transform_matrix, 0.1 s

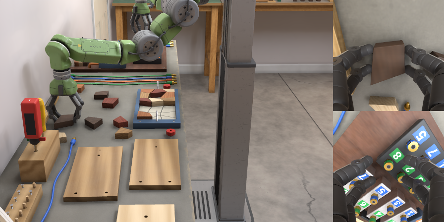R 307 -532 128, 0 0 -100, -76 65 0, 45, tips 19 -31 147, 18 30 147, -18 30 147, -18 -30 146. L 535 350 25, 0 0 -100, -100 -1 0, 45, tips 19 30 146, 18 -30 146, -18 -34 147, -18 34 147. Base. Camera 176 1808 679, 0 -92 -40, -100 0 0
right matrix: -0.650 -0.760 -0.004 0.307 -0.760 0.650 0.001 -0.532 0.002 0.003 -1.000 0.128; gripper: 0.045; thumb: 0.019 -0.031 0.147; index: 0.018 0.030 0.147; middle: -0.018 0.030 0.147; ring: -0.018 -0.030 0.146
left matrix: 0.009 -1.000 0.003 0.535 -1.000 -0.009 0.003 0.350 -0.003 -0.003 -1.000 0.025; gripper: 0.045; thumb: 0.019 0.030 0.146; index: 0.018 -0.030 0.146; middle: -0.018 -0.034 0.147; ring: -0.018 0.034 0.147
base: 0.000 0.000 0.000

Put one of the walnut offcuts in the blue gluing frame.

right matrix: -0.650 -0.760 -0.003 0.307 -0.760 0.650 0.001 -0.532 0.001 0.003 -1.000 0.128; thumb: 0.019 -0.032 0.147; index: 0.018 0.031 0.147; ring: -0.018 -0.029 0.146
left matrix: 0.009 -1.000 0.003 0.535 -1.000 -0.009 0.002 0.350 -0.002 -0.003 -1.000 0.037; gripper: 0.030; thumb: 0.019 0.029 0.146; index: 0.018 -0.027 0.146; middle: -0.018 -0.027 0.145; ring: -0.018 0.026 0.145
